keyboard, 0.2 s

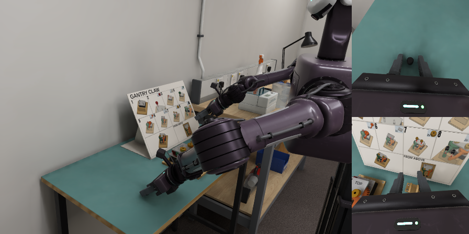R 137 454 1266, -73 64 23, 30 0 95, 31. L -64 584 835, -67 67 32, 44 1 90, 35. Base. Camera 604, 2 35 94, 100 -6 0

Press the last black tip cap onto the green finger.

L> x35
